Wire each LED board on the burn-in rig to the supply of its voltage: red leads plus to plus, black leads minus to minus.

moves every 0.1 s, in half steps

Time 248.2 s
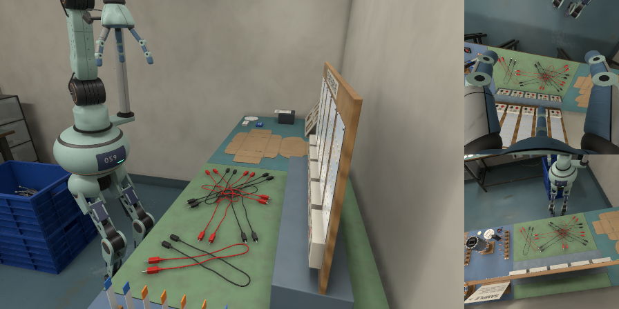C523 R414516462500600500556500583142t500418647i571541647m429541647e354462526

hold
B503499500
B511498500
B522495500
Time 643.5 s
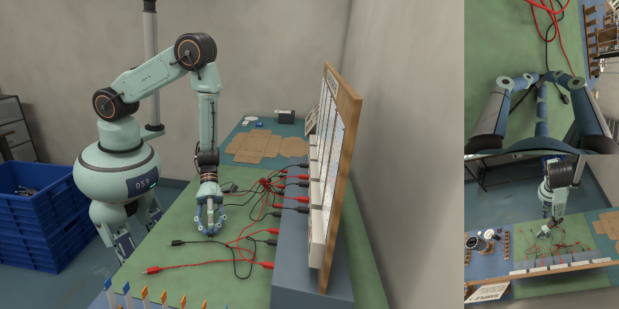C523 R479636411508563422417460460014t500487646i512507647m486509647e470510457

R498506499t500501499i497498498m503497498
R498506499t500505497i492495495m508493495
R498506499t500509496i489494492m513490493
hold
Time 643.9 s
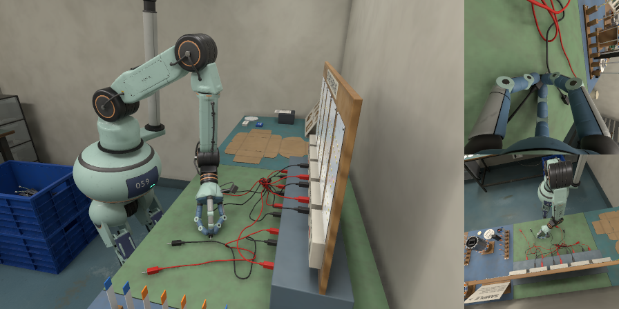C523 R479636411508563422417460460007t500488645i507504644m488509646e470510457

R498500499
R499494502i493496496m511490493
R499484504i494497497
R499474508t500505498i500501501m506492496
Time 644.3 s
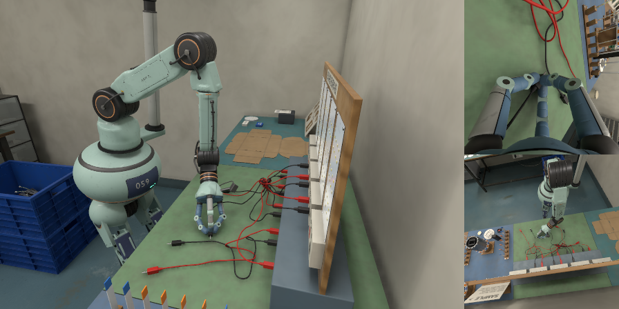C523 R479635411508563423418460460005t500488645i504502642m488509646e469508458

R499476508i501501501
R499488504m506491495
Rt500506497
hold
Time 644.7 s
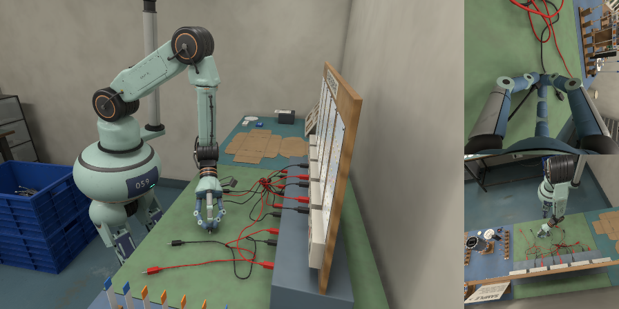C523 R479632412508563423418460460006t500487646i505503643m488508646e468505459

hold
hold
R500488487498484499500t500510495i495497497m512488492
R500474472496470499500t500516491i489493492m518484486
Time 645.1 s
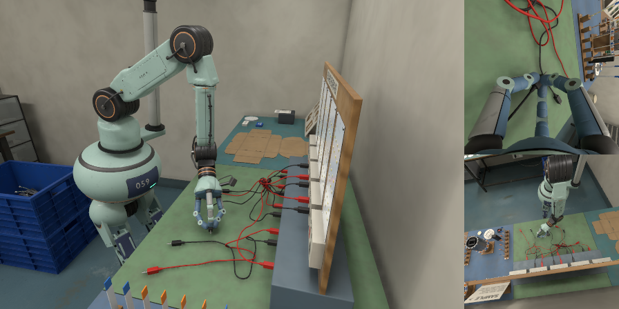C523 R479630410514562423421460454005t500488646i504503642m488508646e467504458

R497464456496464499500i488493492
R500460442494464498500t500517491m519483486
R506462434494464498500t500519489i488493491m522482483
R510464427494464498500t500521487i486491489m524480480
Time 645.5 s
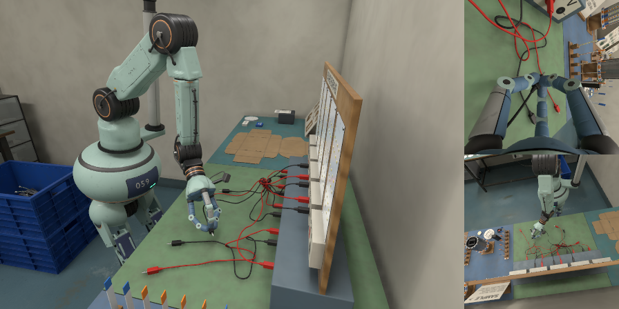C523 R481623399532559426433459438003t500488645i503502642m488508646e457498446

R514472424496464499500t500523485i483490486m527479476
R519480422497462497500i484490487
R525488422495462496500
R531498422495462496500m526478477
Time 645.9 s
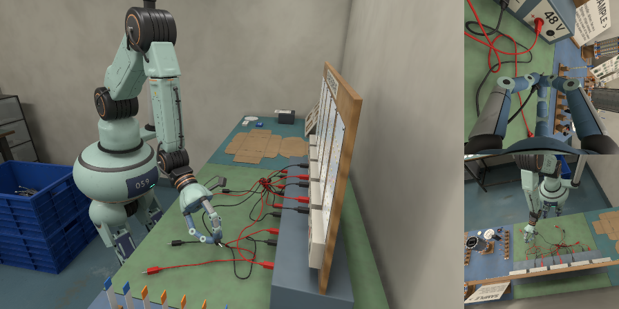C523 R487618381555556438455458422003t500489645i502501641m488508646e445496433

R537506424498464495500
R542514428498464495500
R548520435498464495500t499523485i485491488m526478476
R552526442498462495500
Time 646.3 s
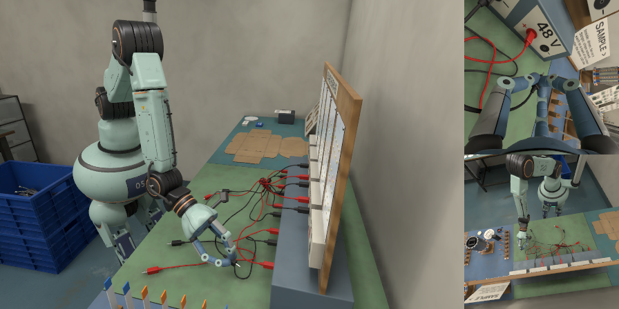C523 R497621366572553454476457413003t500489645i502501641m488508646e439504421

R554530452498462495500
R553528462498464495500t500522486i481489484m528483478
R542524473498464495500
R530518483498466495500
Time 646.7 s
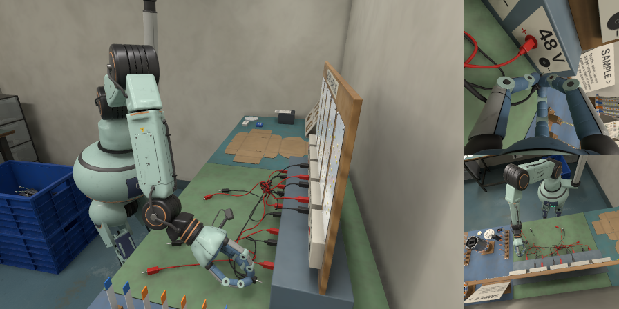C523 R507626360583549474499456410002t500489645i502501641m489508646e438516412

R516510491500478496500
hold
hold
hold
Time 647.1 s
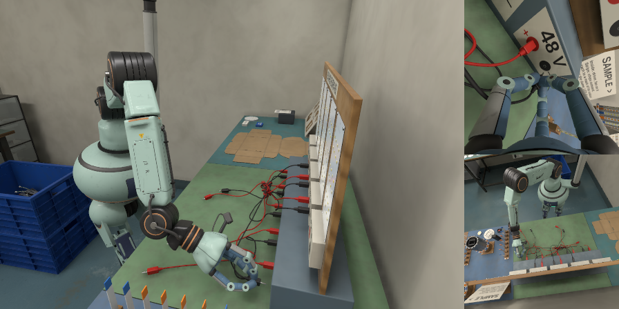C523 R508627360585548480504456410002t500489645i502501641m489508645e437520410

hold
R502504505497496490500
R505508508494492481500
R509506504497494486500
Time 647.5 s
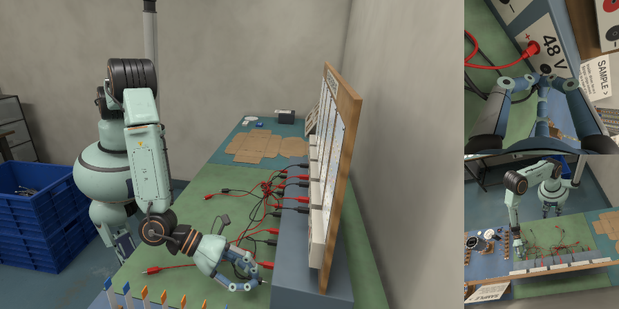C523 R509628361589542481503454411002t500489645i502501641m489508645e437524408

R513502499t500520488i484490486m525483481
R516498497t500516491i489493491m520487486
R516500497
R519502494
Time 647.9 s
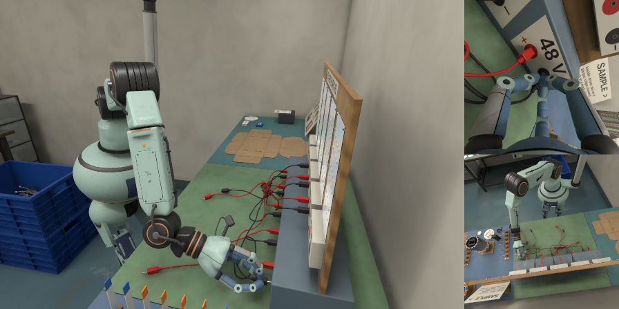C523 R513628360590540482503454411003t500488645i502501641m489508646e438525408

R522504493t500517490i487493490m522486485
R526504493t500520489i485491488m524484482
R528504493t500522487i483490486m527483479
R526504493t500523486i482490485m528482478
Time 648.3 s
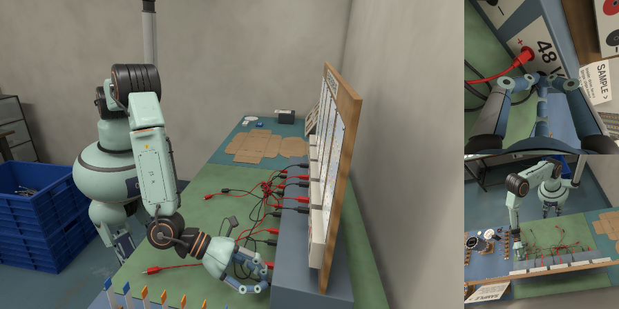C523 R515628359590540482503454411002t500488645i502501640m489508645e439527409

R519506494
R507506498
R500506500
R500504500
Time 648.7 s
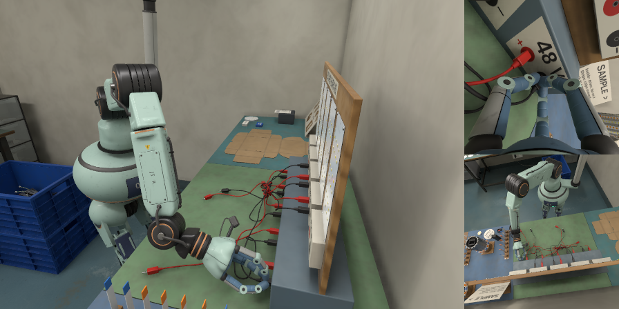C523 R515628360590540482503454411002t500489645i502501641m489509645e439527409

R500504500
hold
R501504498500500500500
Rt500522486m527482478
R503504499t500514491i489493491m520486485
R505504498t500500498i505502501m504495496
R503502499t500489501i517509505m492502501
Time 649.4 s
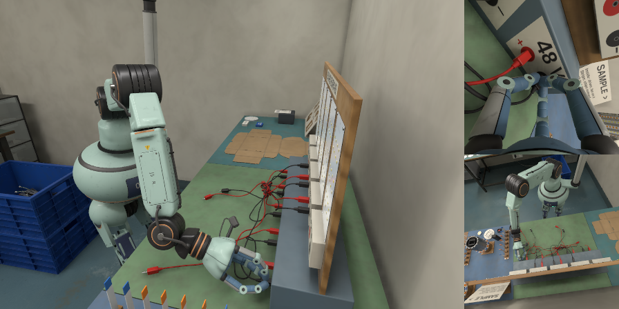C523 R515628359590539482502454411003t500488645i502501641m489509645e439527409

R502500501500502500500t500488501i519511506m490503501
R497496503499516502500t500489502i516510505m489503502
R489492507501530503500i507504502m494502501
R483488511503536503500t500497501i505503502m499501501
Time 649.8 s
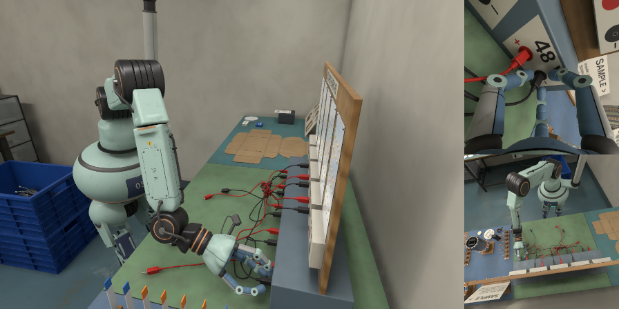C523 R515627359588540475496454412029t500476646i518510646m480511646e441523411

R479488511502538505500t500504500i498499501m504498500
R476486512502538505500t500507498i493496497m508496497
R472484513502538505500t500505500i496498500m504498500
R470482512503538503500t500508497i490494495m510494496
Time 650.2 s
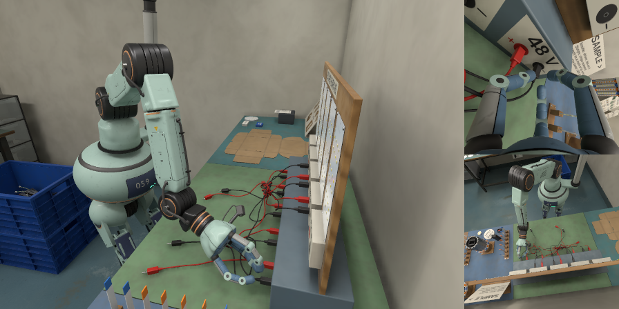C523 R509625361577543453473455415023t500480646i517510646m484509645e445515418

R467482513503538503500t500499501i501501501m498501501
R465482514503538503500t500499501m498501501
R465484514503538503500
R467484515503538503500i502501501
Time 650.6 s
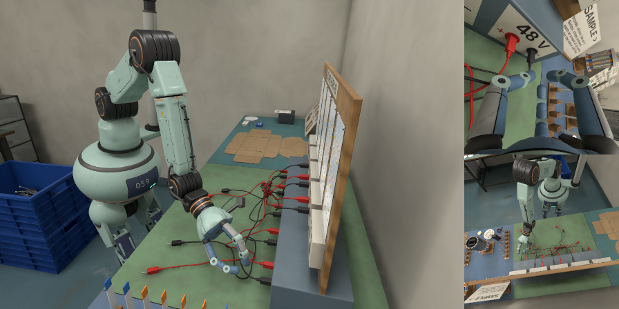C523 R500620364558547433449456426021t500481647i516509646m484509646e448508426

R467484515503538503500
R467486515503538503500
R467488515505538504500
R467488515506538502500
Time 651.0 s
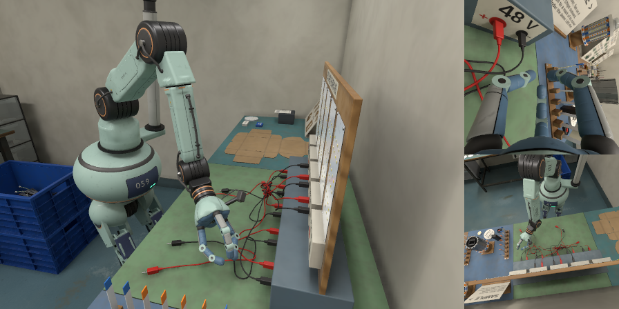C523 R494618366539549422434457439022t500481647i516510646m484509646e451503433

R465488514504540501500
R465492514504540501500
R467492515504538501500
R466494517504538501500
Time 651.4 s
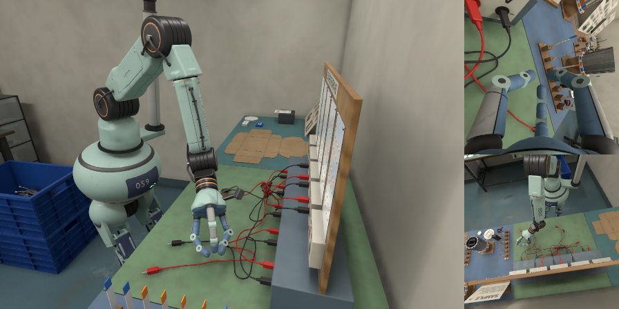C523 R484615369513552416418458461022t500481647i516510646m484509646e453500439

R464496516504538501500
R467498515504538501500
R467500515504538501500
R466504517506538500500
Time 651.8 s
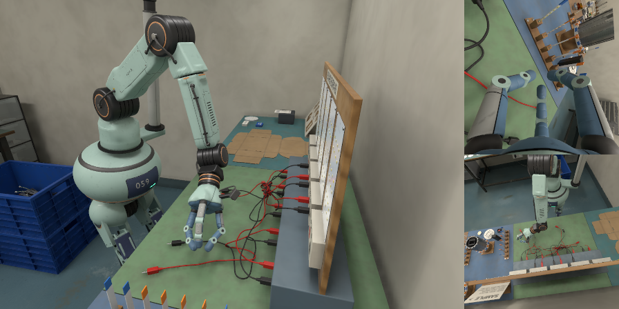C523 R476615373489555417410458484022t500481647i516510646m484509646e455499442

R465506514504538500500
R465508513504538500500
R467512513504538500500
R469516514504538500500
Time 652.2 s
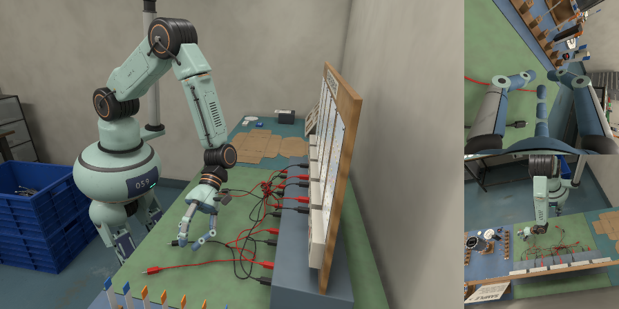C523 R467617376467558426409459509022t500481647i516510646m484509646e457501442

R472520513503536499500
R474524512503536499500
R478526509503538499500
R481526506503538497500
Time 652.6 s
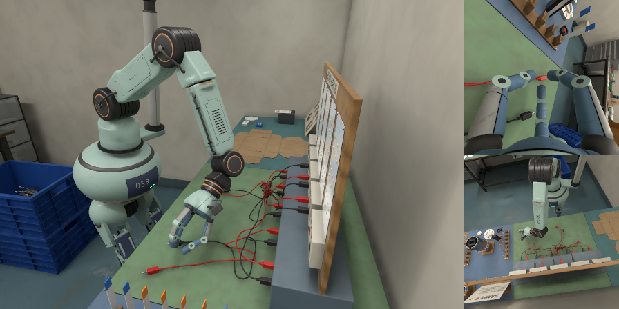C523 R461622379448560439415460533022t500481647i516510646m484509646e459507439

R484524503503536497500
R489520502503536497500
R493518502503536497500
R494514498503536497500
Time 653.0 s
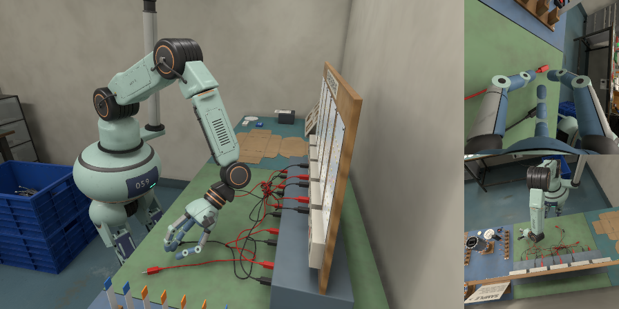C523 R458627380435563457426461554022t500481647i516510646m484509646e460514435

R497512497503534497500
R498508499501522498500
hold
hold
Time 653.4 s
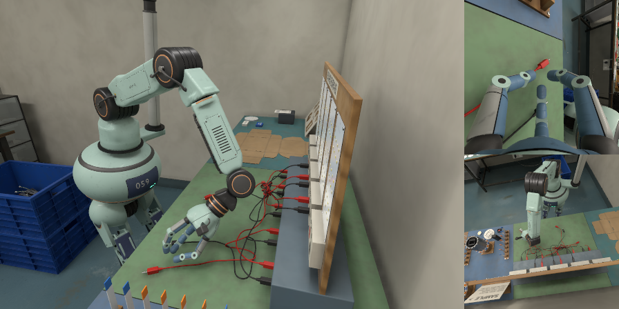C523 R457629380430564469435461566022t500481647i516510646m484509646e460518432

hold
R471502485
R449508472502502501500
R452520475
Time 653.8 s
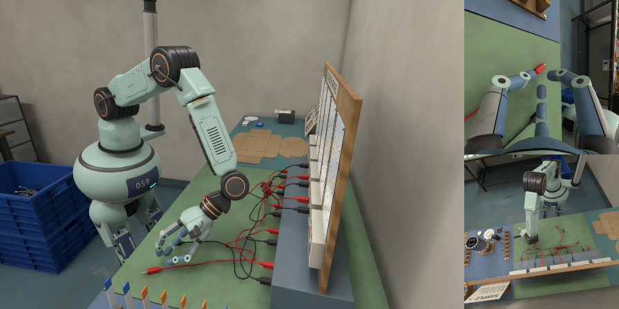C523 R452629378429564469436461566022t500481647i516510646m484509646e458518429

R469528486500502500500
R480526490
R486518492
R487512495
